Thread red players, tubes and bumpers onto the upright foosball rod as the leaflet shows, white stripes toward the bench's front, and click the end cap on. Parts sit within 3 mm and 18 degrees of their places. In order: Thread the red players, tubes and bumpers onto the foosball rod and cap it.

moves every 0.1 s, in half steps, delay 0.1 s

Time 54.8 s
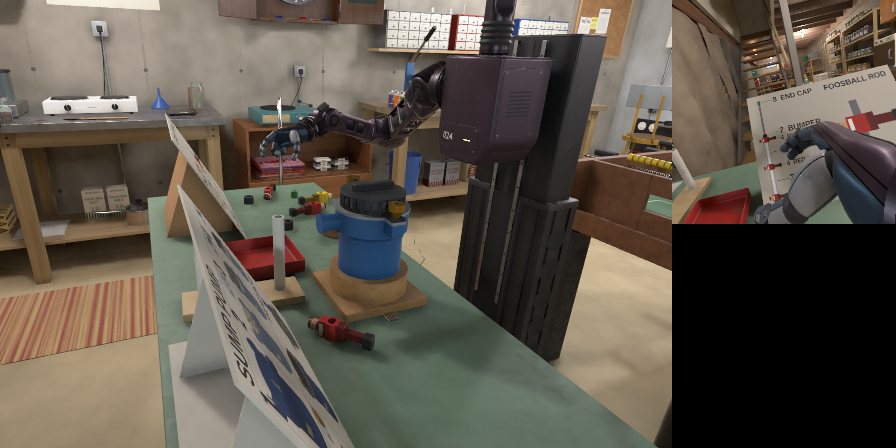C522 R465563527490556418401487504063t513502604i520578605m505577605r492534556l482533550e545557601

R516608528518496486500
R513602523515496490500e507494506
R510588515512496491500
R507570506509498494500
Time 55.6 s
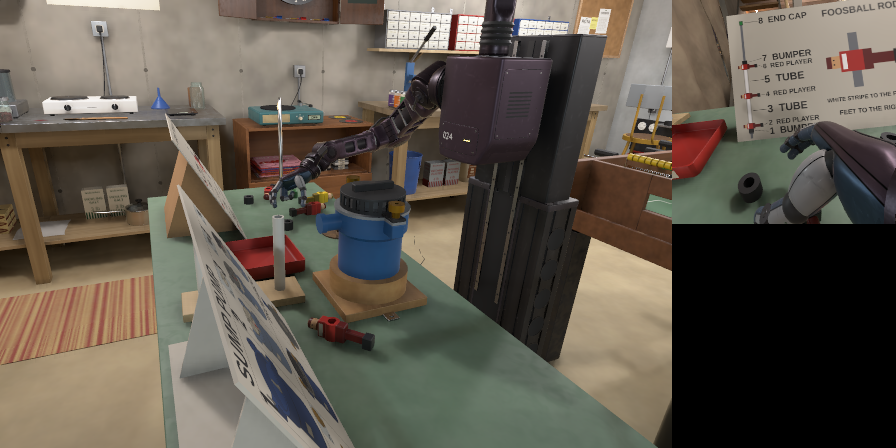C522 R469596533501569427400500498064t513501604i520577605m505578605r492534556l482533550e548557602

hold
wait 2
R500498496
hold
hold
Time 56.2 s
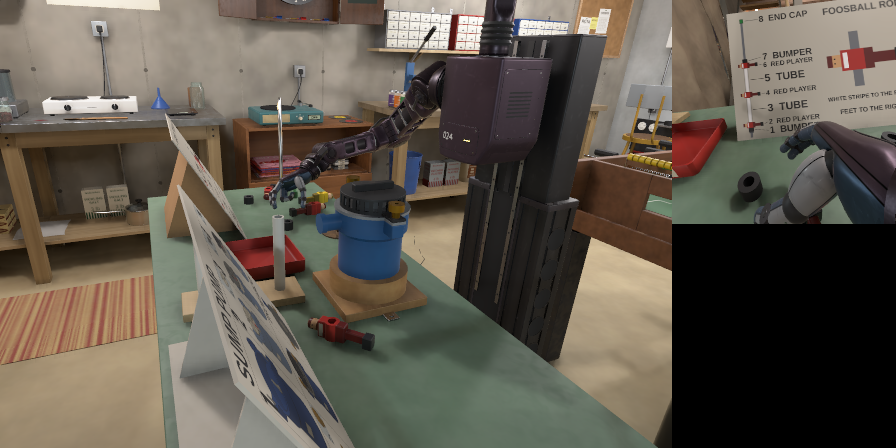C522 R469596533501569428400500498064t513501604i520577605m505578605r492534556l482533550e548557602

R501500497
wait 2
R501510482t500506500i500495500m500495500
R501522465
R499532453i500495500m500495500
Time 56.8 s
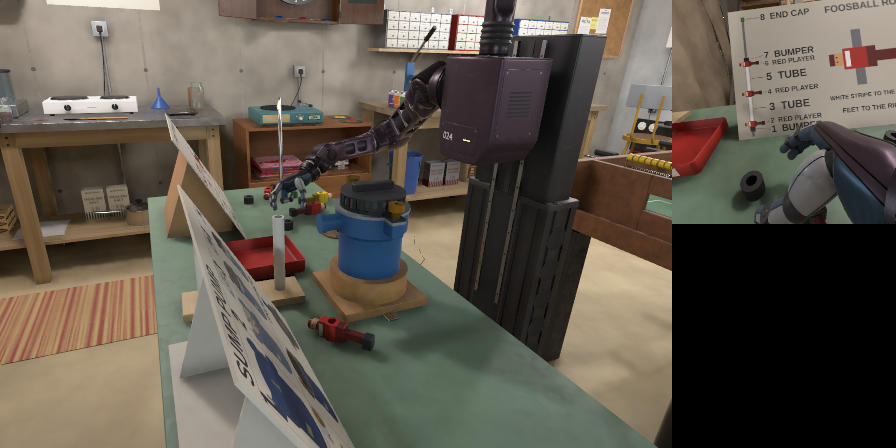C522 R469598531501569428400500498059t513504604i520575605m505576605r492534556l482533550e548559601

R499534453t500505500i500495500m500495500
R499530460t500505500i500495500m500495500
R501524470t500505500i500495500m500495500
R500514483t500505500i500495500m500495500
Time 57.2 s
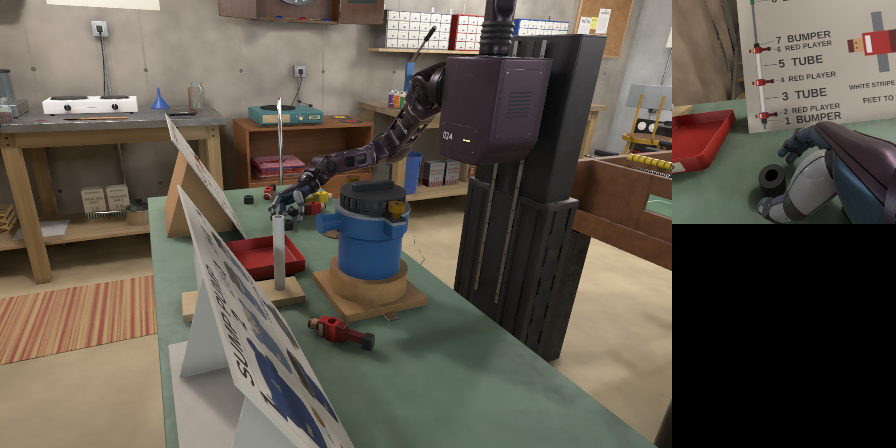C522 R469604523501569428400500498047t513510604i520569605m505569605r492534556l482533550e547567594

Rt500504500i500495500m500495500
Rt500504500i500495500m500495500
Rt500504500i500495500m500495500
Rt500504500i500495500m500495500
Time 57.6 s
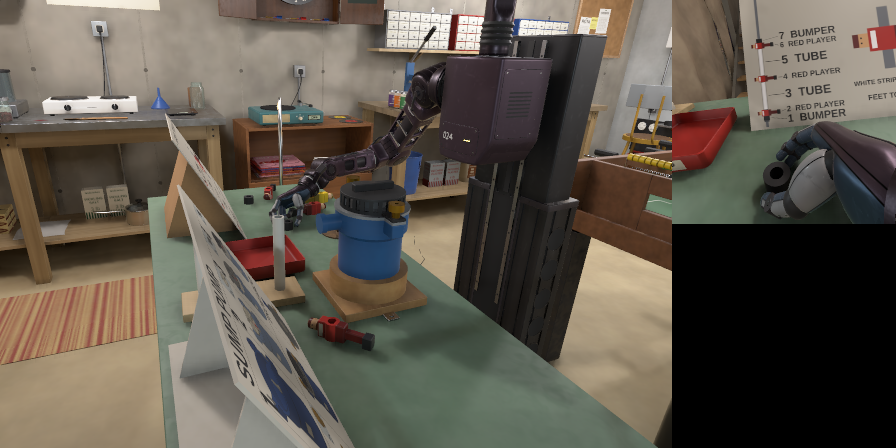C522 R469605522501569428400500498038t513514604i520564605m505564605r492534556l482533550e547569592

Rt500504500i500495500m500495500
Rt500504500i500495500m500495500
Rt500504500i500495500m500495500
Rt500501500i500495500m500495500
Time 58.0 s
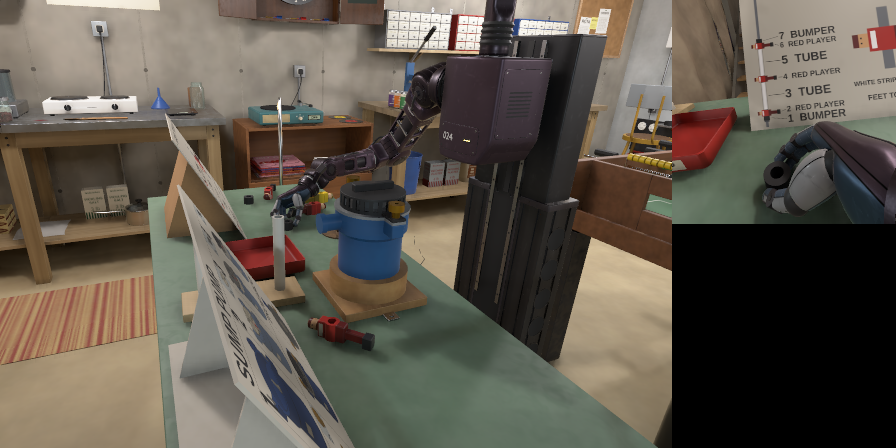C522 R469605522501569428400500498027t513518605i520558605m505558605r492534556l482533550e547569592

Rt500503500i500499500m500499500
Rt500509498i500497499m500497499r500500498l500500499
R501496497t501516496i499495498m500496497l500500498
R501478497t501516496i499494498m500494497r500500497
R497456499t501516496i499492498m500492497l501500498
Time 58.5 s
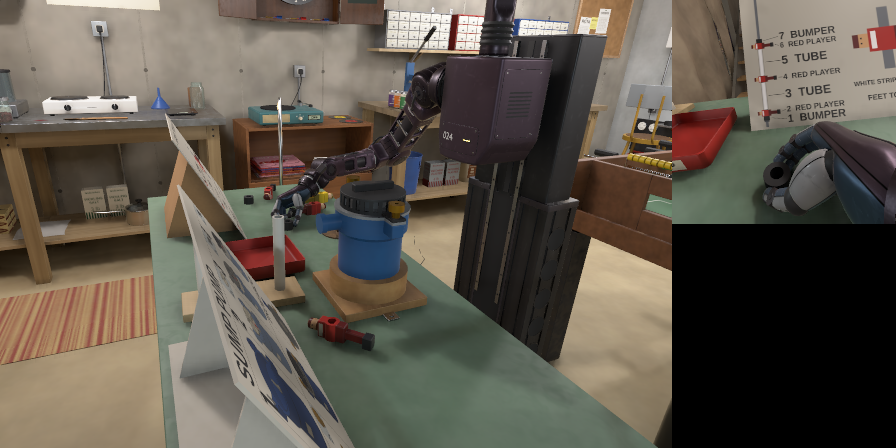C522 R469605522501569428400500498024t513520604i520556605m505557605r492534555l482533549e547569592

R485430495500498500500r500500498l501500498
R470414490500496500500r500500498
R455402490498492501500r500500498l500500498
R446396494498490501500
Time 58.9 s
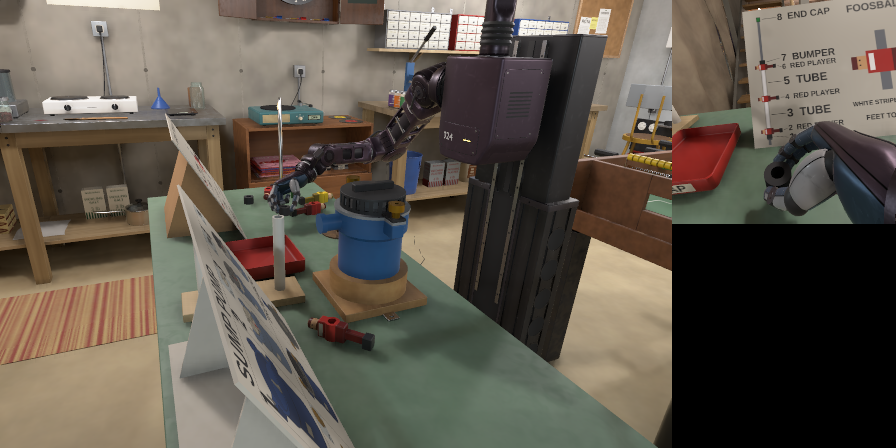C522 R466593521502569428400500497024t513520604i520556605m505557605r492534552l483533547e542566594

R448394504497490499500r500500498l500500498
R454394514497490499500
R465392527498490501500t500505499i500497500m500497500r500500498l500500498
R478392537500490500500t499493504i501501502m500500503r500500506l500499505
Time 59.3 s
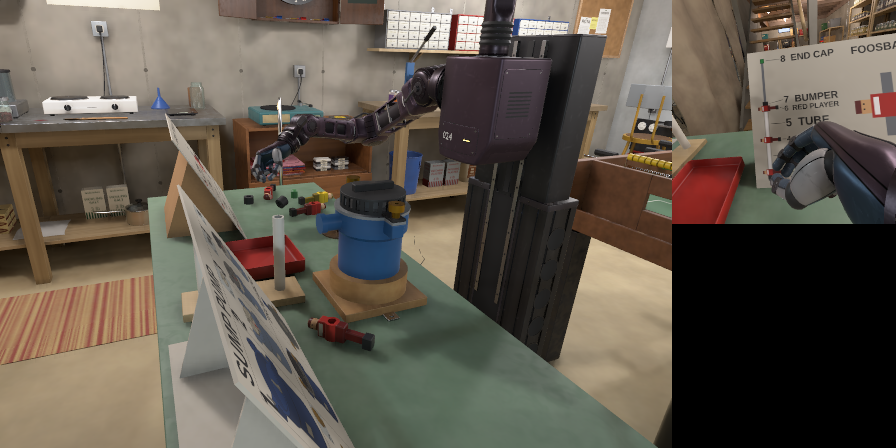C522 R456572522507568427400500490002t514534601i519549603m505549603r492533550l482533545e529554597

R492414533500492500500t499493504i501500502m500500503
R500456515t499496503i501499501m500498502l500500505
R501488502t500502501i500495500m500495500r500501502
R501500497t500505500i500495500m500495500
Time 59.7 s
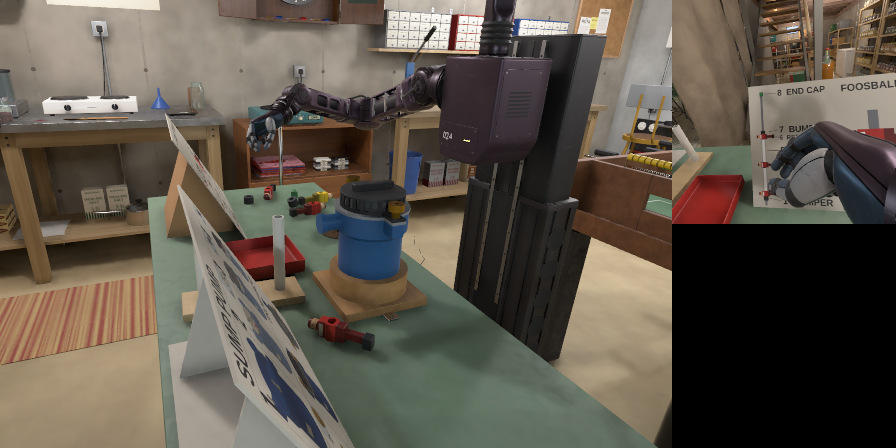C522 R453556528511568427401500485007t513529604i520548605m505549606r492533555l482532549e525544600

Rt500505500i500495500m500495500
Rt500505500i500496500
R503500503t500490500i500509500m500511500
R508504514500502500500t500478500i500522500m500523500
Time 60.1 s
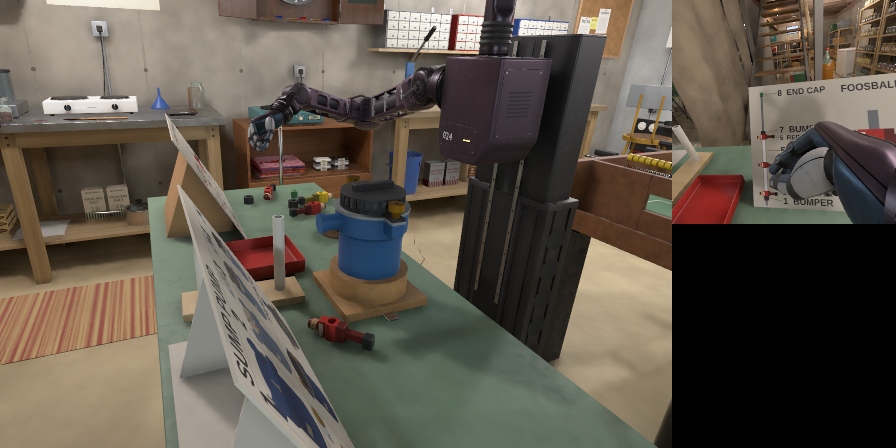C522 R453556528511568427401500485000t513534605i520543606m505543606r492534556l482533550e525544600

R514516531502506499500t500473500i501527501m500528500
R522534549503512501500i499519500
R528550564504516500500i499512499
R529562572506520500500
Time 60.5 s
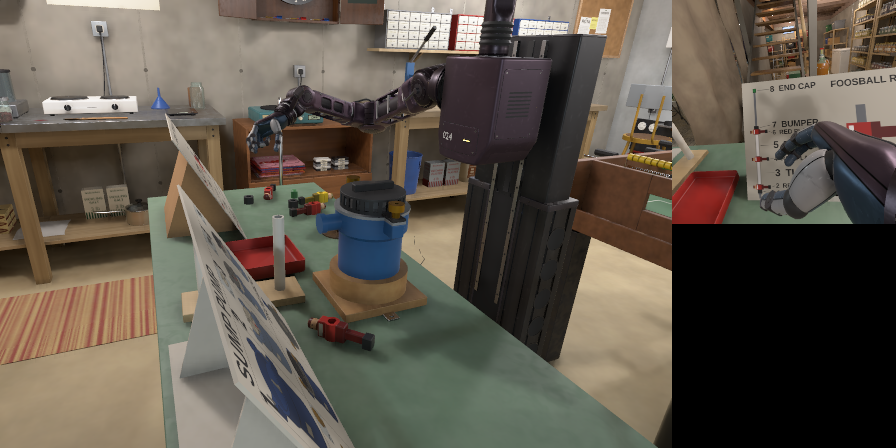C522 R455559534508568427401500489045t513510605i521567607m505569606r492534556l482533550e531548602

R529564577508526499500i500503499
R530562581509530501500
R533558582509532501500
R537556582510532498500
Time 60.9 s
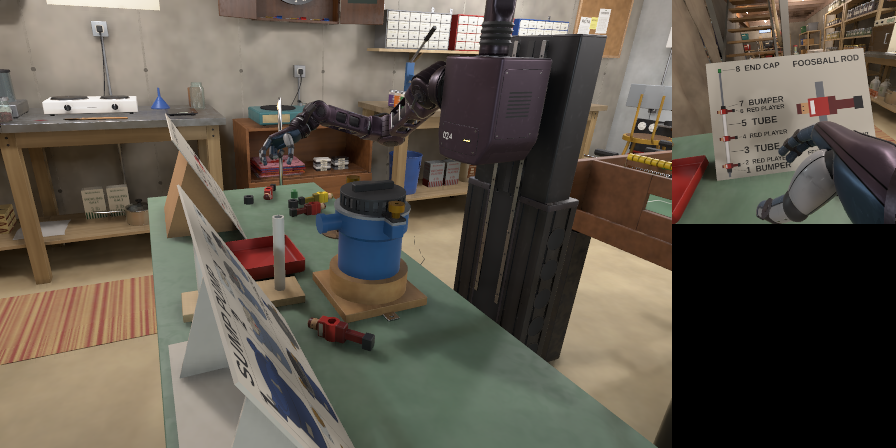C522 R461571550496571430400500506053t513506605i520572605m505572606r492534556l482533550e547557602

R541556581507530497500
R541556576508526499500
R541556570506522500500
R535552555506516498500
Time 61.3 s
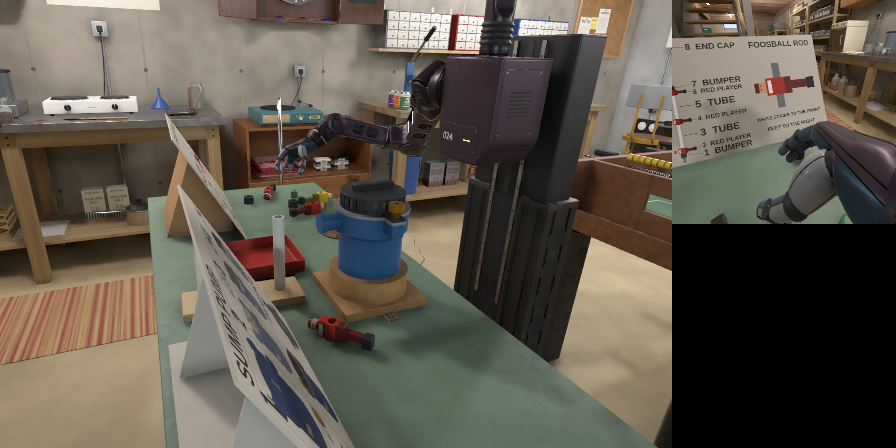C522 R468583567482575436404500527053t513506605i520572605m505572606r492534556l482533550e564563600

R526546537504512499500
R515538516
R506526500
R500514496
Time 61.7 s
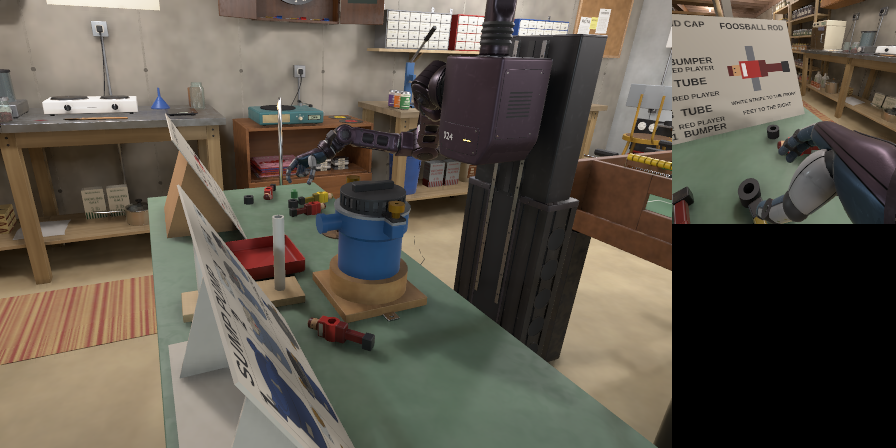C522 R473592575477576440406500535053t513506605i520572605m505572606r492534556l482533550e573566597

hold
hold
R499498498500502500500
hold
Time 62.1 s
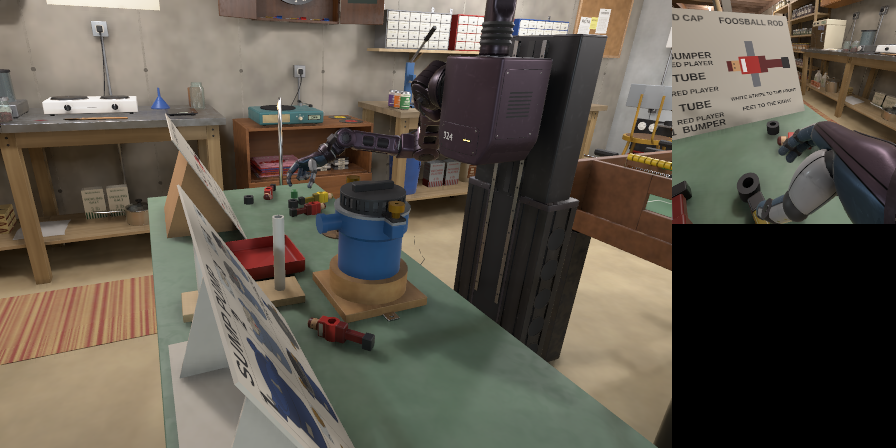C522 R474594575477576440406500535053t513506605i520572605m505572606r492534556l482533550e573566596

hold
R495510487
R490520476
R487530468
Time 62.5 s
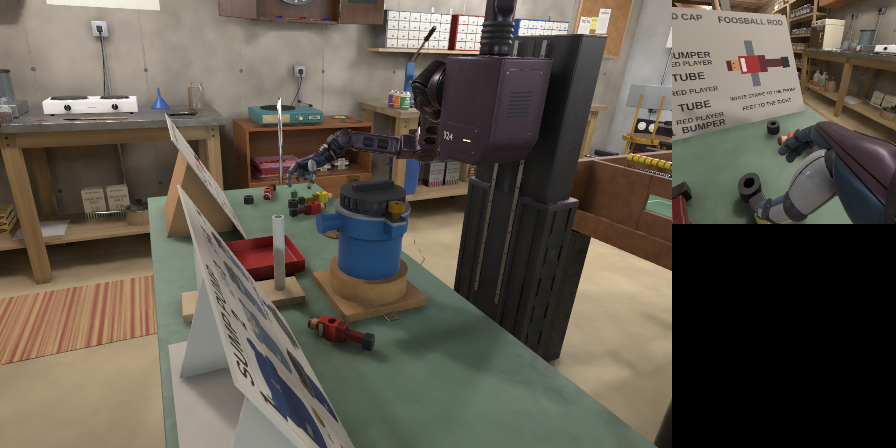C522 R473595574477576440407500536053t513506605i520572605m505572606r492534556l482533550e573567596

R487532467
R487534467
R487532468
R490528474
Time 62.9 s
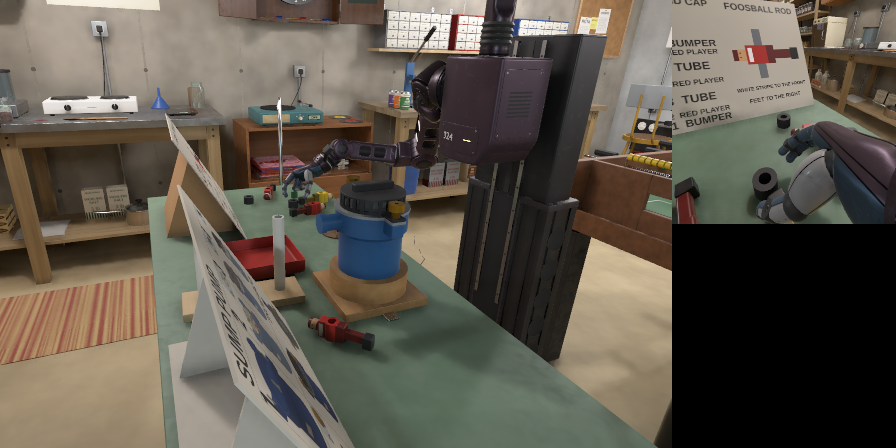C522 R470602568477576440407500536053t513506605i520572605m505572606r492534556l482533550e570571592

R494520481
R497510488
hold
hold
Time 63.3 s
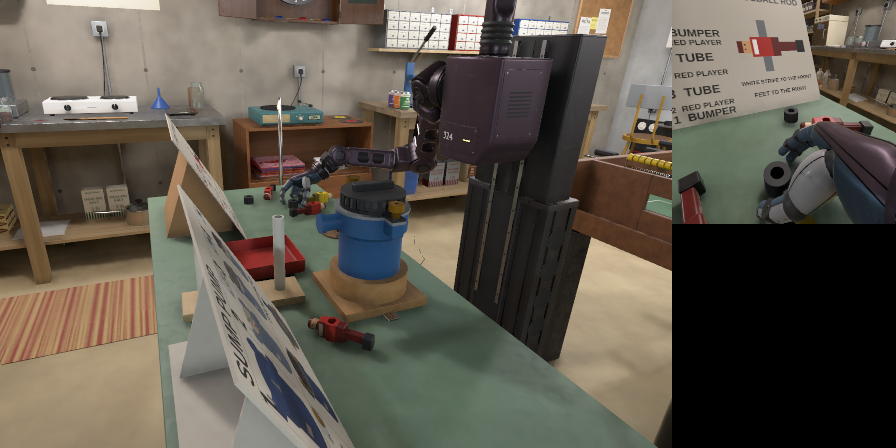C522 R469605565477576440407500536053t513506605i520572605m505572606r492534556l482533550e569574589

hold
Rt500504499i500494500m500495499
hold
Rt500504500m500495500
Rt500505500i500495500m500495500
Ri500495500m500495500
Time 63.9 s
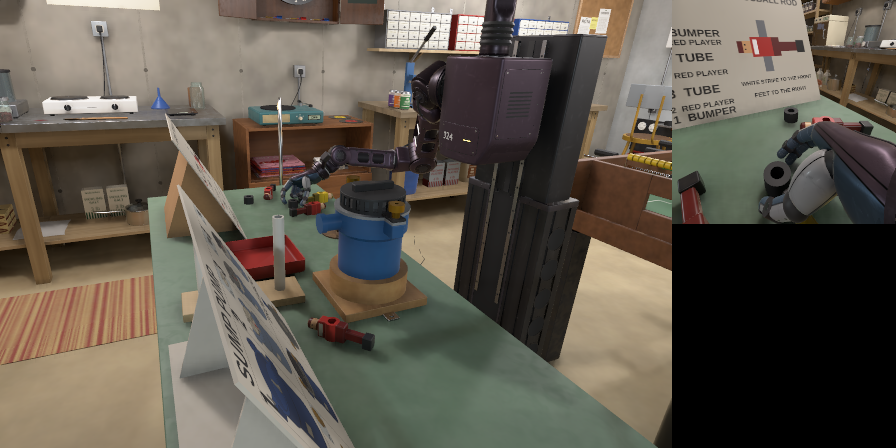C522 R469605565477576440407500536045t513510604i520567605m505568605r492534556l482533550e569574589

Rt500504500i500495500m500495500
Rt500504500i500495500m500495500
Rt500504500i500495500m500495500
Rt500504500i500495500m500495500
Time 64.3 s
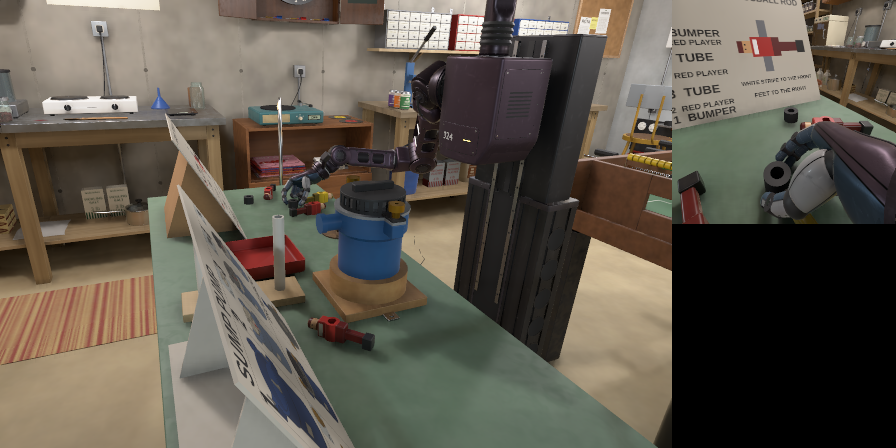C522 R469605565477576440407500536035t513515604i520561605m505562605r492534556l482533550e569574589

Rt500504500i500495500m500495500
Rt500504500i500495500m500495500
Rt500499500i501500500m500495500
Rt500504499i500499499m500499499
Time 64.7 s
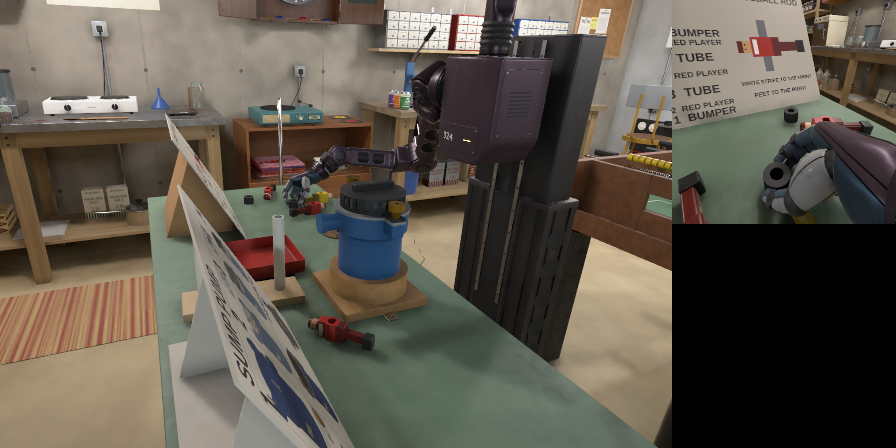C522 R469605565477576440407500536026t513517605i520556606m505556605r492534556l482533550e569574589

Rt500510498i499496499m500497498r500500498l500500499
Rt501516497i499494499m500496498l501500498
Rt501511498i499495499m500496499r500500497
Rt501511498i499494499m500495499l501500498
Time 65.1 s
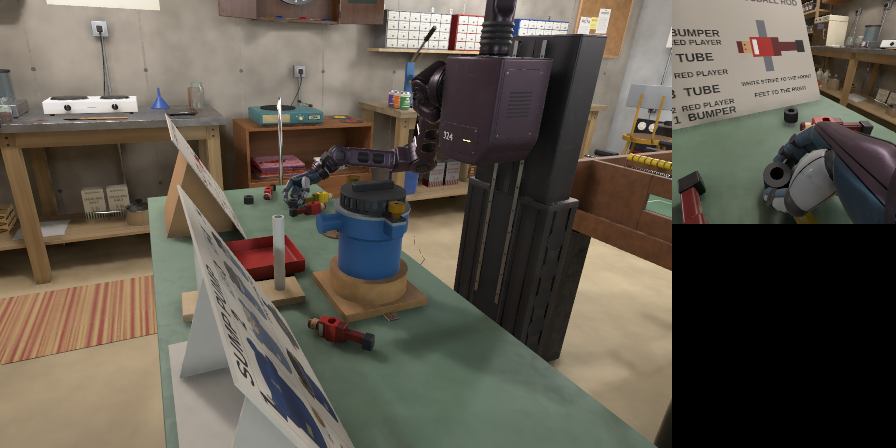C522 R469605565477576440407500536024t513519604i520556605m505556605r492534554l482533549e569574589

Ri499493498m500494498r500500498l500500498
Rr500500498l500500498
Rr500500498l500500498
Rt501512497r500500498
Rr500500498l500500498
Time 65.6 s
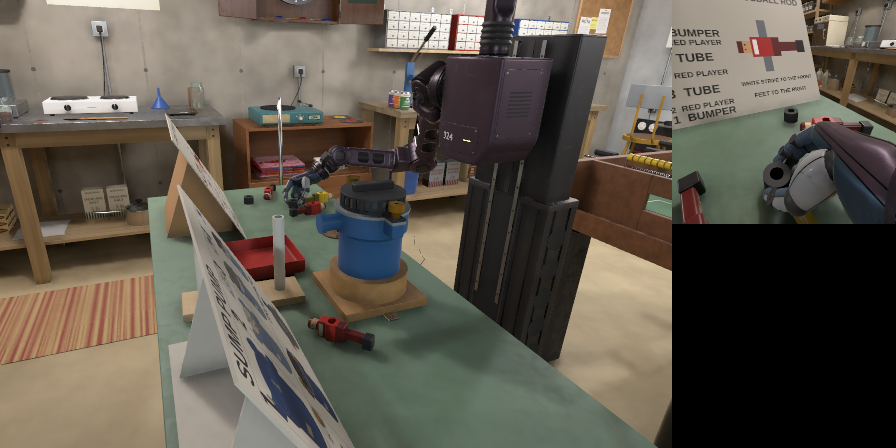C522 R469605565477576440407500536024t513519604i520556605m506556605r492534551l482533546e569574589

Rr500500498
Rt501513497r500500498l500501498
Rr500501498
Ri499493498m499494498
Rl500501499
hold
Rt501514497r499501499
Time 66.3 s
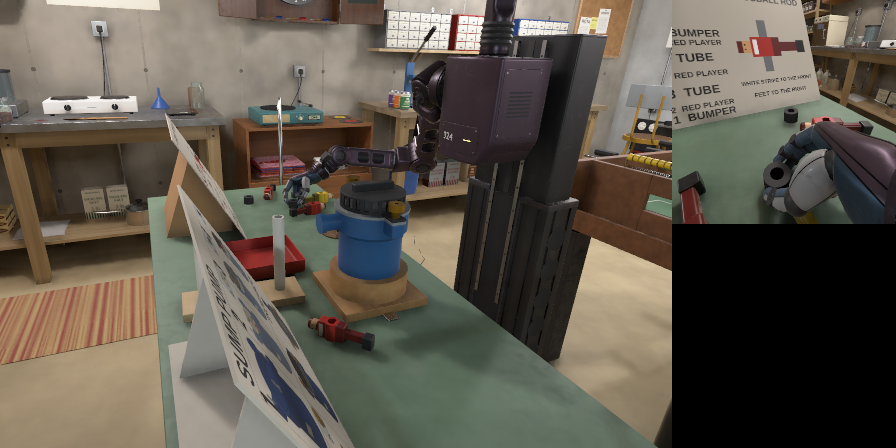C522 R469605565477576440407500536024t513519604i520555605m505556605r492535548l482534543e569574589

hold
R499488498t501515497m500493498
R499470498i499492498r500501500
R496446491500498500500
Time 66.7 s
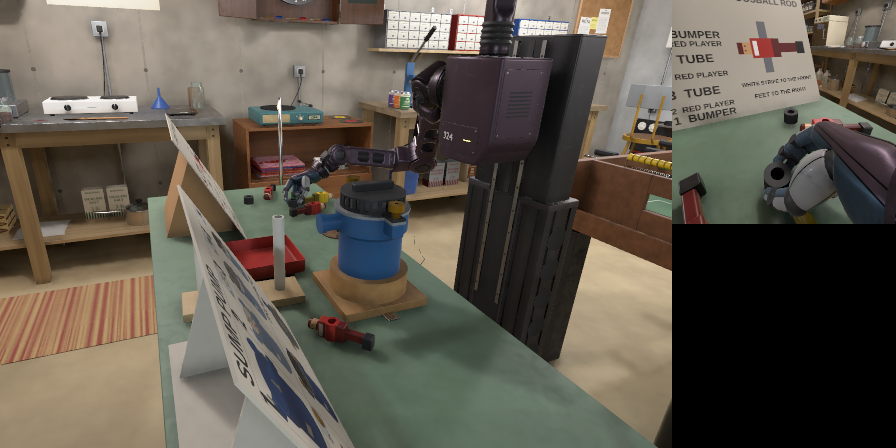C522 R469604565477576440407500536024t513519604i520555605m505556605r491535547l482535543e569574589

R490426480500496500500
R481412464500492500500
R474408452500488500500
R468410442498484501500
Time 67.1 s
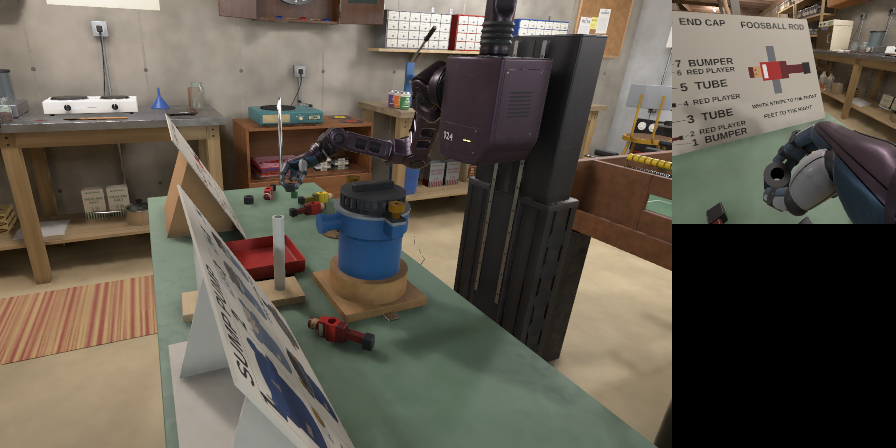C522 R467589560479576439405500532024t513519605i520555605m505555605r492536547l482535543e564571593

R464414437498480501500
R464416432498476501500
R465416430497470499500
R473412431498466501500e411434520
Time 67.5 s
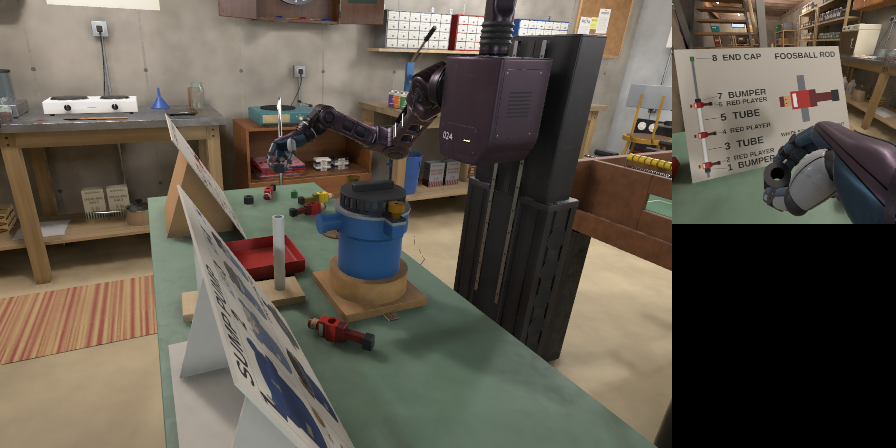C522 R460572548488576436402500518024t513519605i520555605m505555605r492536547l482535543e549565597

R483408440500464500500
R495402450500464500500
R508396460500466500500
R519394471501470502500
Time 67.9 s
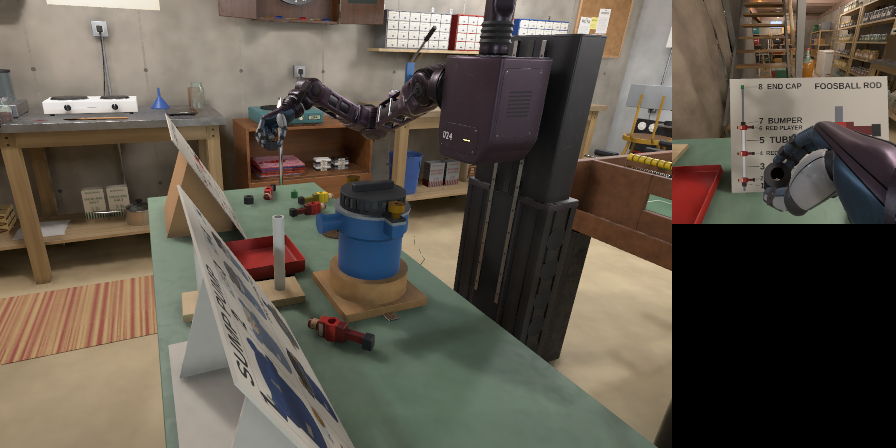C522 R458553536504576435400500494024t513519605i520555605m505555605r492536547l482535543e532551600

R526394479503474501500
R528402484503478501500e477426513
R526414490502484499500e489430515
R520434492500488500500e493444509
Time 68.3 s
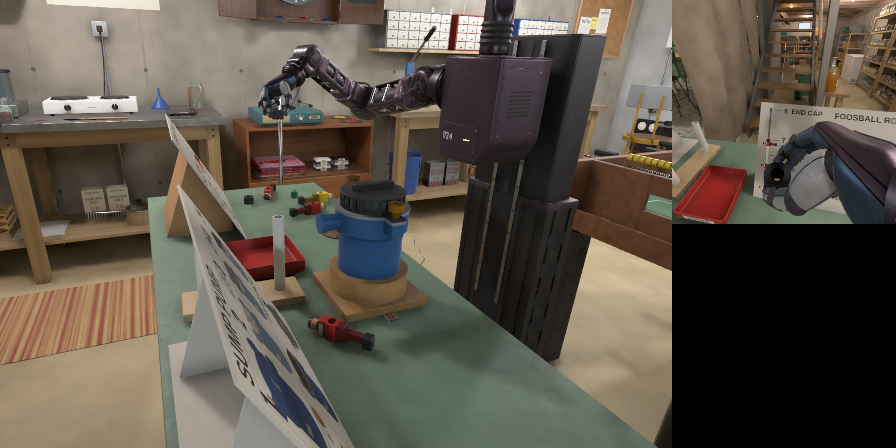C522 R463533533514577438403500477024t513519605i520555605m505555605r492536547l482535543e524536603

R517452493500492500500
R511474496
R506488498500498500500
hold
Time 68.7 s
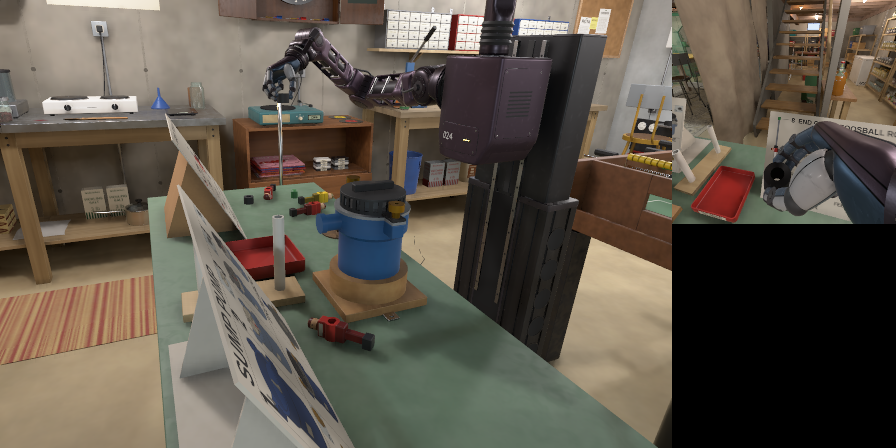C522 R466524532517577439404500473024t513519605i520555605m505555605r492536547l482535543e523527604

hold
hold
B500499500
B498495502
B496490503
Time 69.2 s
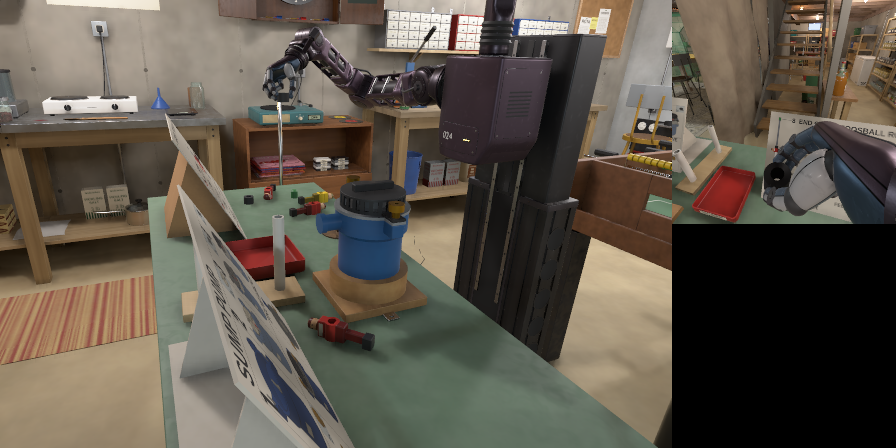C522 R466524532518577439404500472024t513519605i520555605m505555605r492536547l482535543e523527604

B494485505
B492480507
B489475509
B487470510
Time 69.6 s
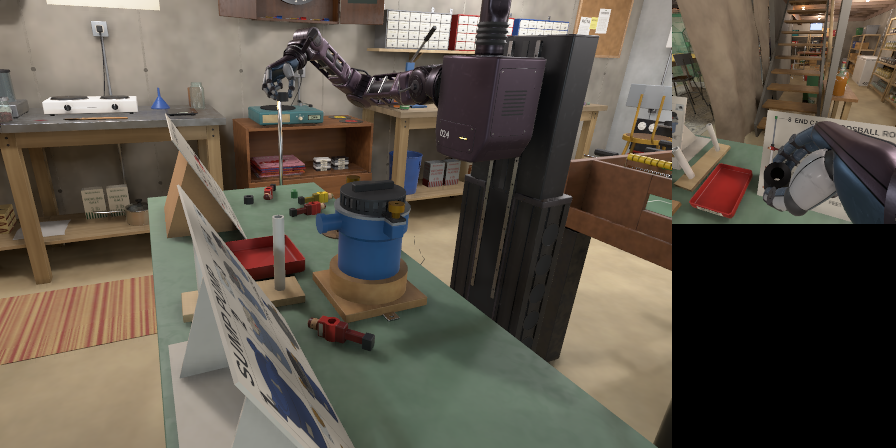C522 R465524538519577439404500471024t513519605i520555605m505555605r492536547l482535543e521527609

B486465512
B485460514
B483456515
B481453516
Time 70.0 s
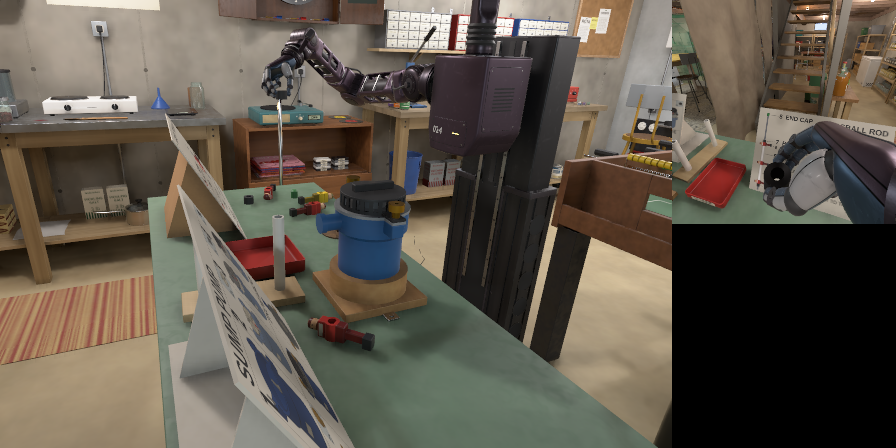C522 R463524549521577440406500467024t513519605i520555605m505555605r492536547l482535543e517527622

B480450517
B479447518
B477443519
B476441520
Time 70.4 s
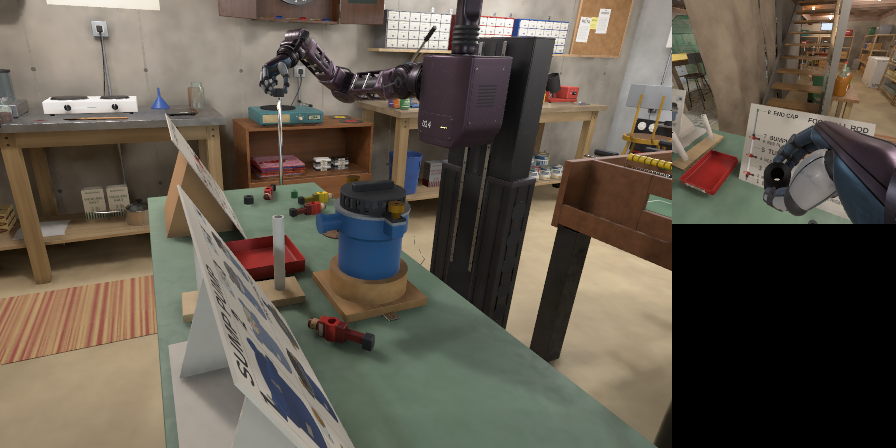C522 R459524565524577441407500462024t513519605i520555605m505555605r492536547l482535543e509527640

B476438521
B476437521
B476437521
B475436522
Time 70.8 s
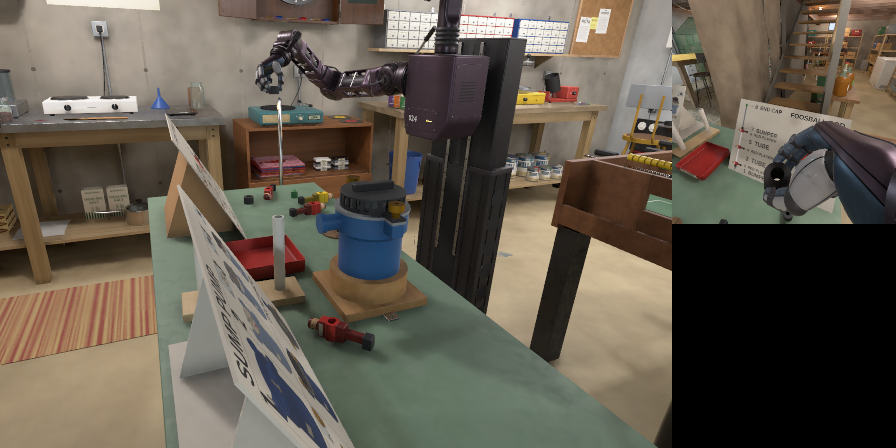C522 R453524585527577442410500457024t513519605i520555605m505555605r492536547l482535543e499527662

B475436522
B474436522
B475436521
B476438521
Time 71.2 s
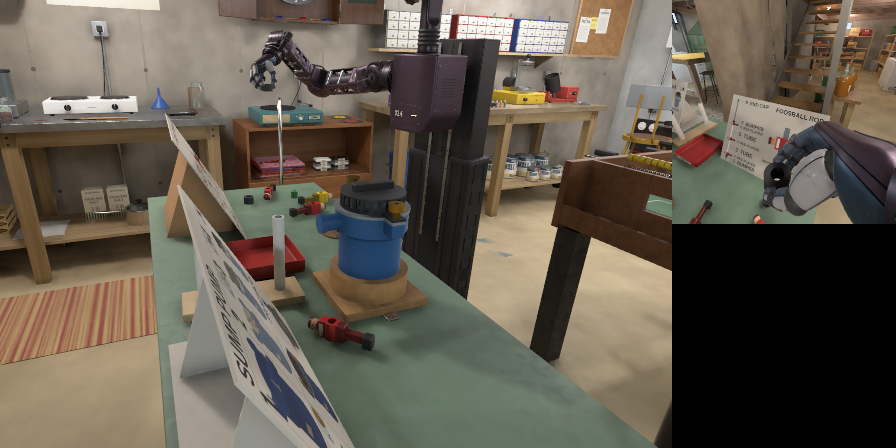C522 R445524605531577444413500451024t513519605i520555605m505555605r492536547l482535543e486527685

B477440520
B477442520
B478445519
B478446518
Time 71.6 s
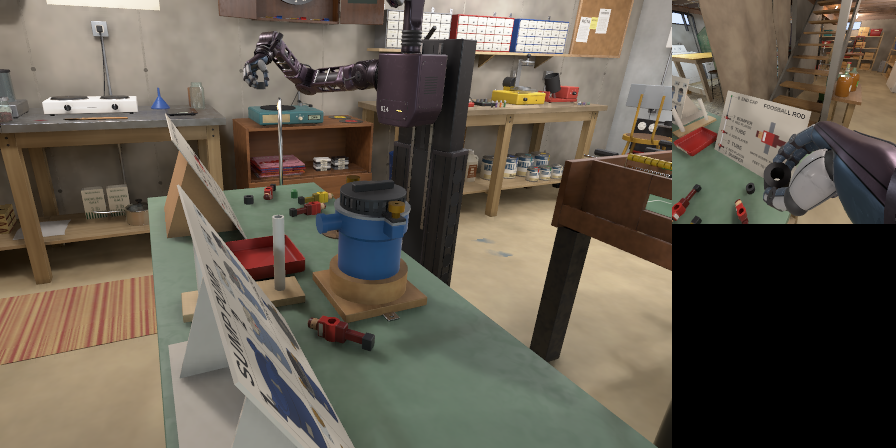C522 R437524623534577446416500446024t513519605i520555605m505555605r492536547l482535543e473527705

B480450517
B482454516
B484458514
B485462513
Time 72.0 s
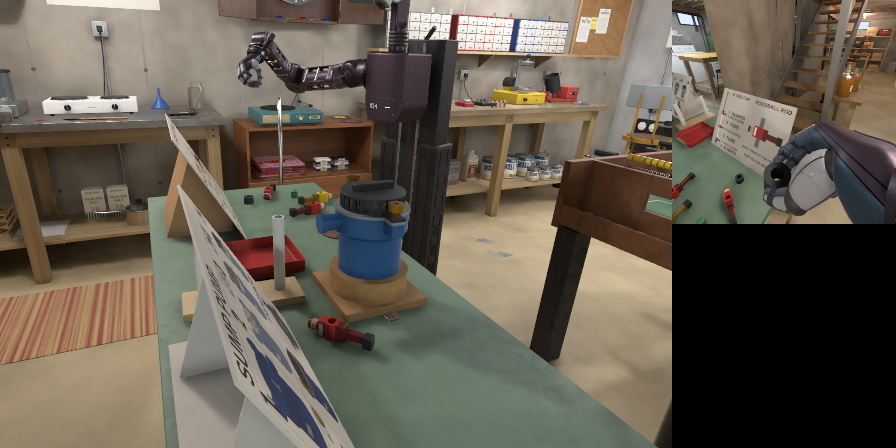C522 R431524636537577448418500442024t513519605i520555605m505555605r492536547l482535543e461527722

B486467511
B488471510
B490477508
B492481507
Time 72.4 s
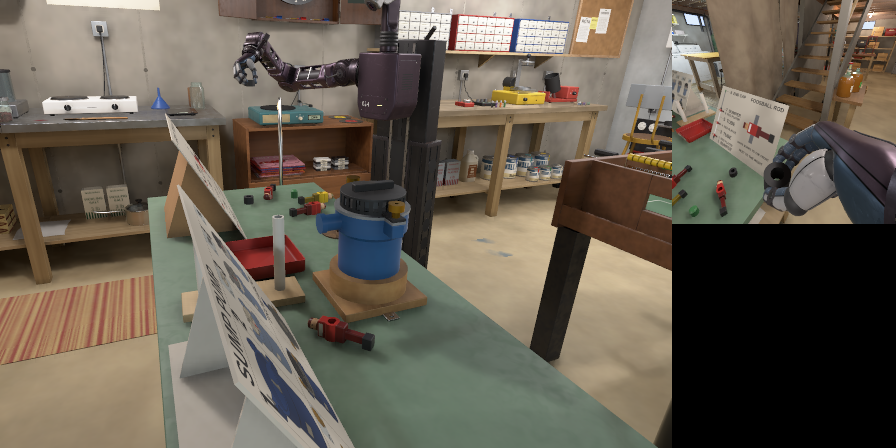C522 R425524646539577449420500439024t513519605i520555605m505555605r492536547l482535543e453527733

B495487504
B497492503
hold
hold
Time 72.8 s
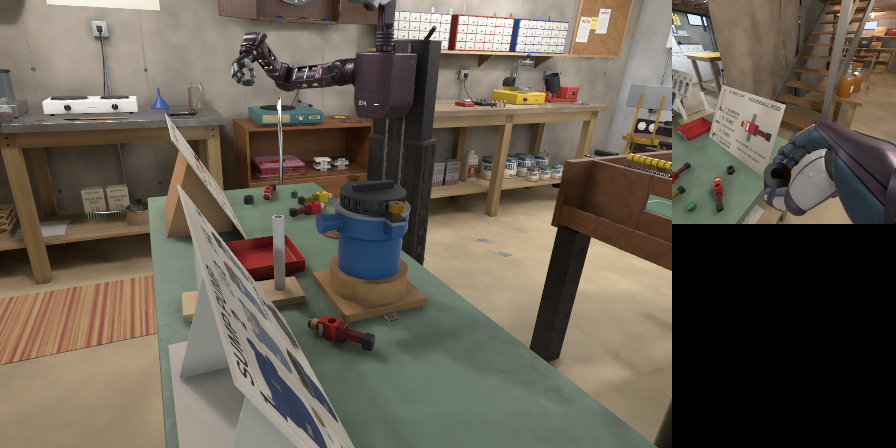C522 R423524649539577450421500438024t513519605i520555605m505555605r492536547l482535543e449527737

hold
hold
hold
hold
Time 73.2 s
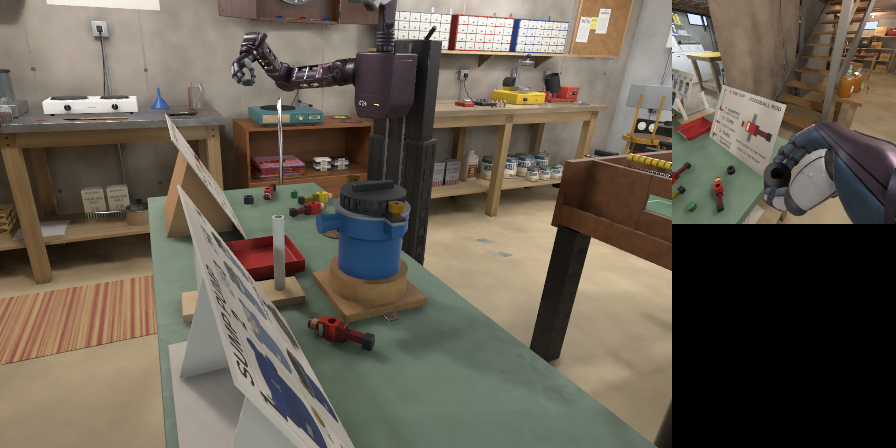C522 R423524649539577450421500438024t513519605i520555605m505555605r492536547l482535543e449527737

R501508497e500510500
R503520497e500524500
R502536499e500538500
R502546499e500550500
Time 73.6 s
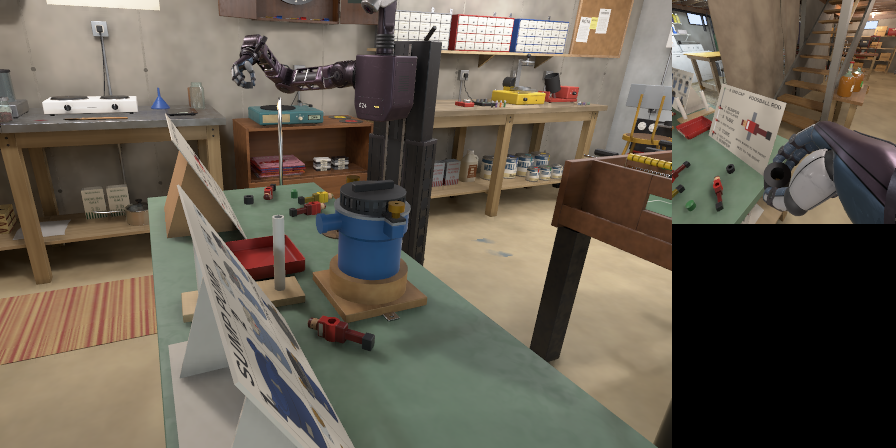C522 R423527649539577450421500438024t513519605i520555605m505555605r492536547l482535543e449529737

R502558499e502560499
R501556497e502558499
R501550497e502550499
R504538499e500540500
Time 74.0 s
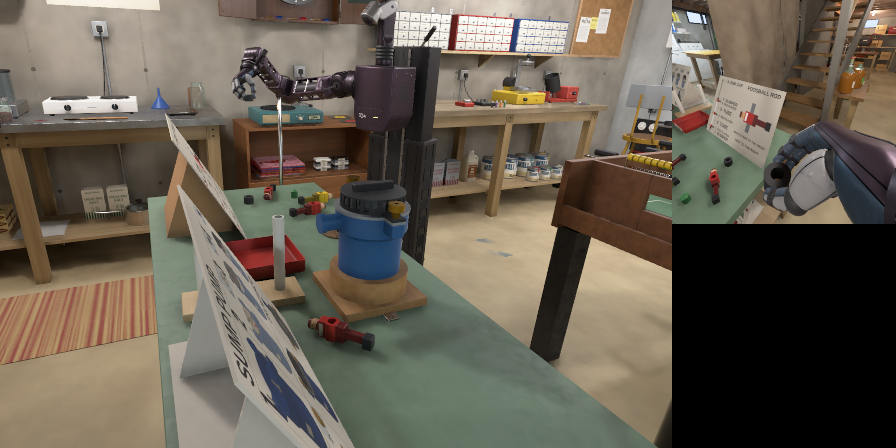C522 R423538649539577450421500438024t513519605i520555605m505555605r492536547l482535543e449540737

R504540499e500542500
R502542499e500544500
R501542497e500544500
R501542497e500544500
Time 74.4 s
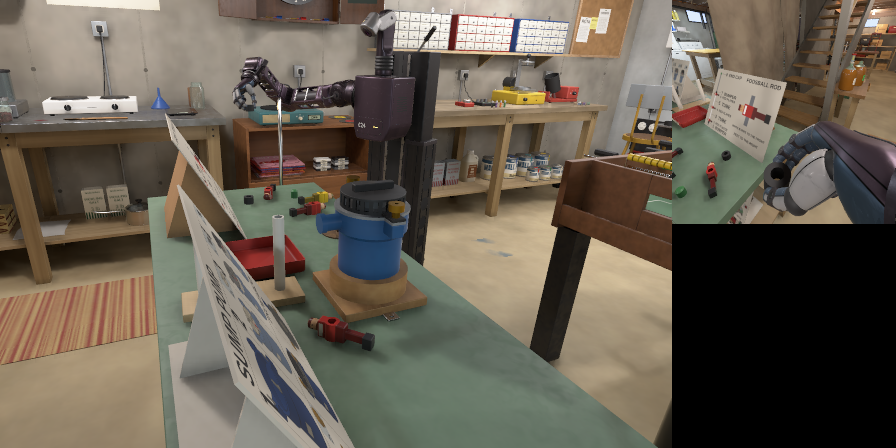C522 R423547649539577450421500438024t513519605i520555605m505555605r492536547l482535543e449548737

R502542499e500546500
R502544499e500546500
R502540499e500542500
R501528497e497532499
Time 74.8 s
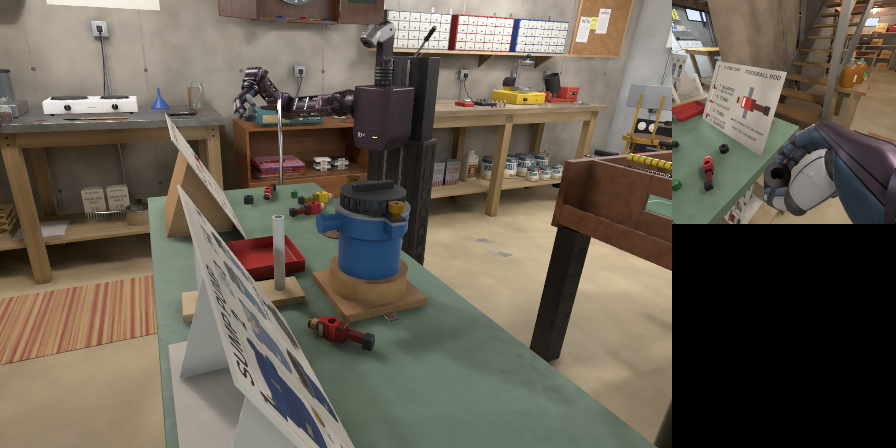C522 R423556649539577450421500438024t513519605i520555605m505555605r492536547l482535543e449557737

R501512497
hold
hold
hold
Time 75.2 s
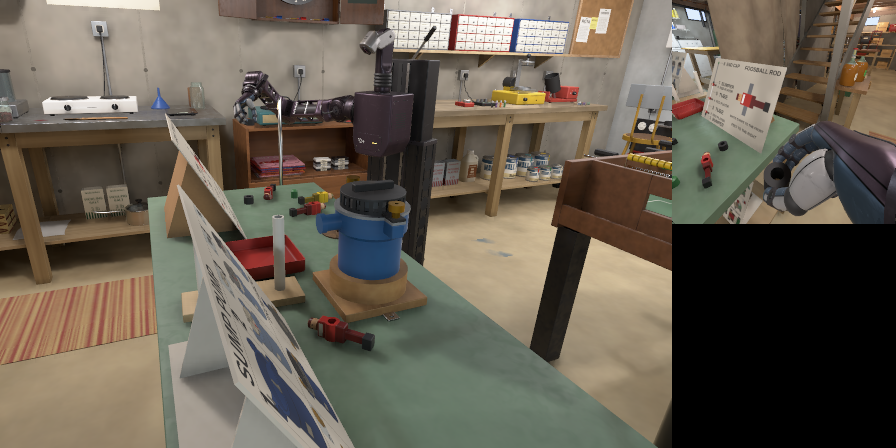C522 R423558649539577450421500438024t513519605i520555605m505555605r492536547l482535543e449561737

hold
R509482501500498500500
R518460501501494502500
R530434499501492502500
R540418497503490501500
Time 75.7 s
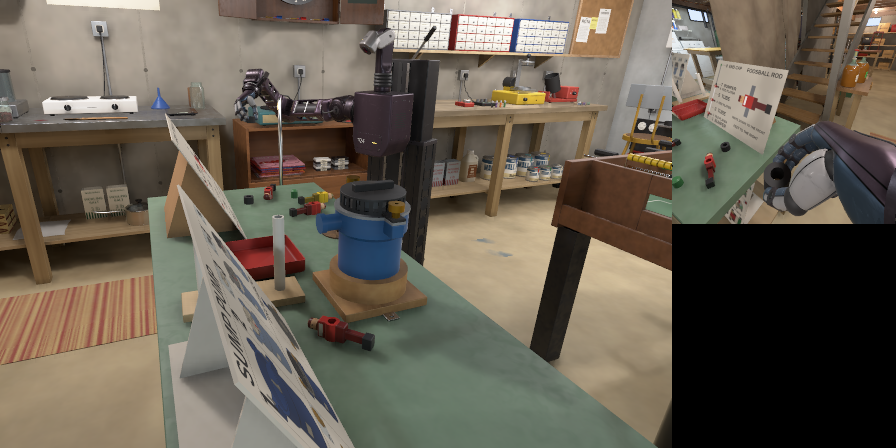C522 R424554649540577450422500437024t513519605i520555605m505555605r492536547l482535543e448559737

R547406499503490501500
R549408498503492501500
R546420497500494500500
R539434495500494500500
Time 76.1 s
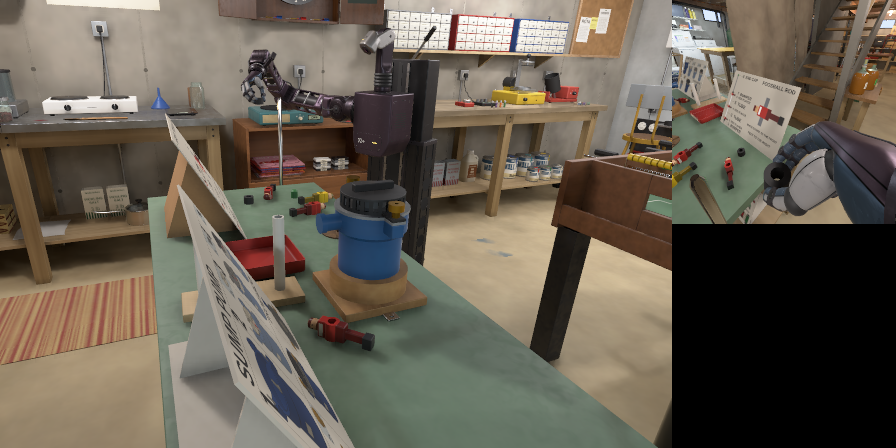C522 R433537649542579454426500432024t513519605i520555605m505555605r492536547l482535543e448544737

R530454494
R523472493
R515488494
hold
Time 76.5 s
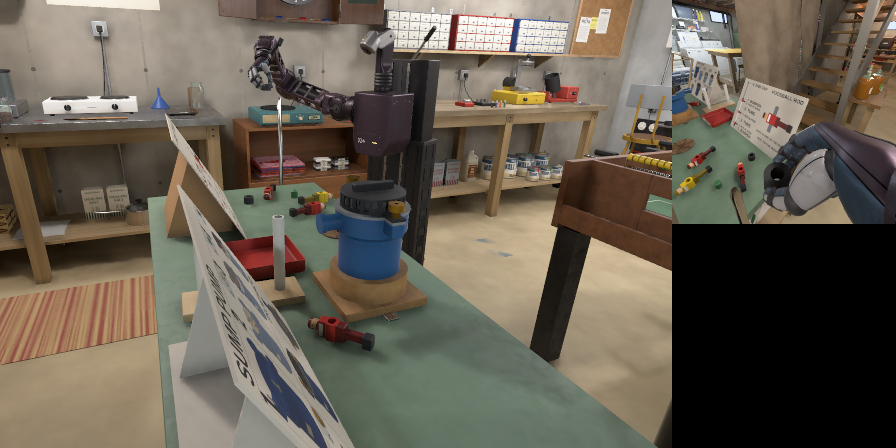C522 R439527649543579456428500431024t513519605i520555605m505555605r492536547l482535543e450534737

hold
hold
R516500487
R533500476503500501500
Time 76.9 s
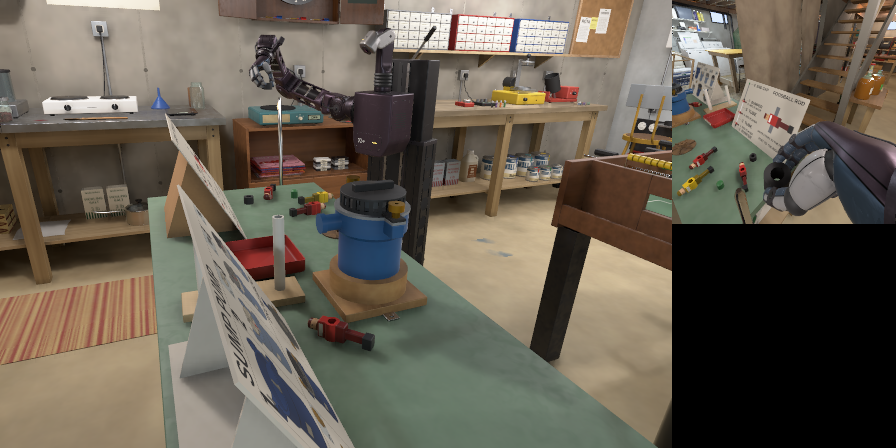C522 R440527648543578455428500431024t513519605i520555605m505555605r492536547l482535543e450534737

R546502469503500503500
R548504470503500503500
R538514476503498503500
R524522484
